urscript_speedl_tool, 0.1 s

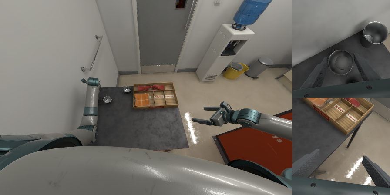R 380 644 272, -34 84 43, 79 0 62, 126. L -478 752 485, -42 90 12, 29 0 96, 73. Base. Head 7 57. Camera 1625, 0 84 54, 100 0 0

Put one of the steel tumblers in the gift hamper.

speedl(in_tool([0.000, 0.000, 0.000, 0.00, 0.00, 0.00]), a=5) # right
rq_move(4) # right
speedl(in_tool([-0.001, -0.001, 0.005, 0.00, 0.00, 0.00]), a=5) # left
rq_move(124) # left
set_base([0.000, 0.000, 0.00])
set_head([0.00, 0.00])
